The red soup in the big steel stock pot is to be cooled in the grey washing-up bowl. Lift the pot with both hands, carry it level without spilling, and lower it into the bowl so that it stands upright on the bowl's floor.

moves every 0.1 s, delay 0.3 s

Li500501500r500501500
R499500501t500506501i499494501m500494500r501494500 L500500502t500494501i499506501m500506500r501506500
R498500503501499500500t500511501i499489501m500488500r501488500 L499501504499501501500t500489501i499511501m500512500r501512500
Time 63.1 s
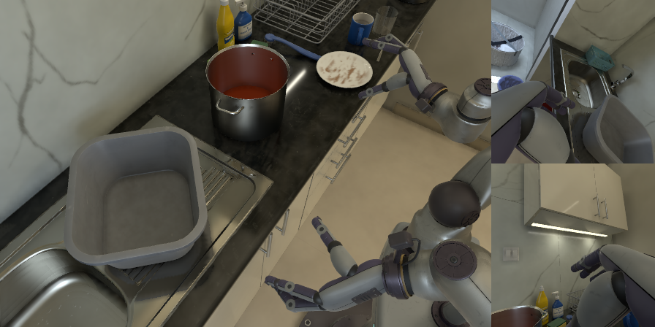C554 R573648428427548548511439578106t516488636i528615637m506616638r482616634 L519651313443540572560460569106t517512636i528385637m505384638r482384634

R495500509503497499500t500511501i499488500m500488500r501488500 L497503512496503505500t500488501i499513500m500512500r501512500
R491499517505494498500t500512500i499490500m500488500r501489500 L495506522492505508500t500488500i499511500m500512500r501512500
R488500525507492498500t500511500i499490500m500488500r501489500 L493509532489507511500t500489500i499510500m500512500r501512500
R487502530508491497500t500511500i499489500m500488500r501489500 L492511538488508513500t500489500i499512500m500512500r501512500
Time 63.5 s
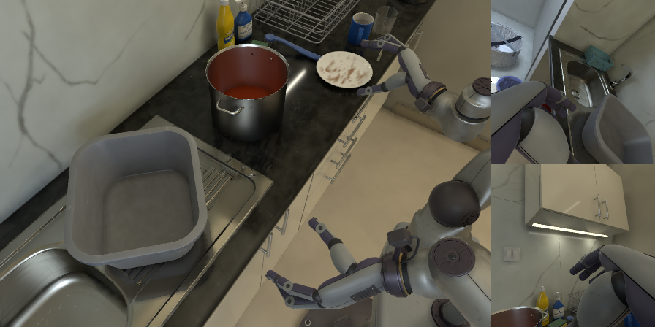C554 R572648429426548548510438578094t517496637i528606639m506607638r483607634 L519652314444540573561461569094t517504637i528394638m505393638r483393634

R487506533508490496500t500511500i499490500m500488500r501489500 L491512542487509514500t500489500i499511500m500512500r501512500
R488508532507490496500t500510500i499490500m500488500r501488500 L492511541487509514500t500490500i499511500m500512500r501512500
R488509531507491497500t500509500i499490500m500495500r501494500 L493510540487509514500t500491500i500505500m500505500r500505500
R486510532508490497500t500502500i500495500m500495500r500495500 L492511541487509514500t500498500i499505500m500505500r500505500
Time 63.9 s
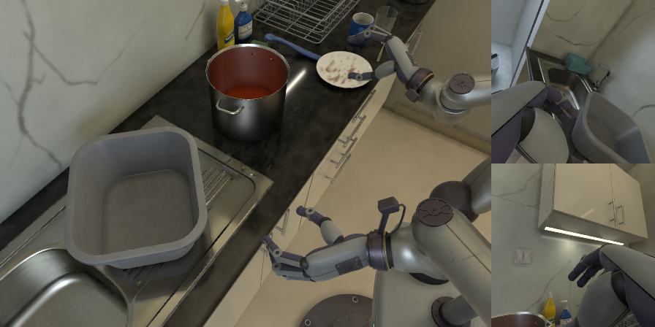C554 R567648440423546544498430571066t517510637i526592638m506592638r484593634 L516656329445542572574485566065t517490637i526409638m505408638r485408634

R485512533508489497500t500502500i500496500r500497500 L492512544486510515500t500497500
R485514534508489497500t500499500m500499500 L492513547485511516500t500499500m500501500r500502500
R485515534509489498500t500507499i500494499m500498499 L492513547485511517500t500489498i499507499m500503499
R484517534509489497500t500502500i500499500m500499500 L491513548485511517500t500499500i500501500m500501500
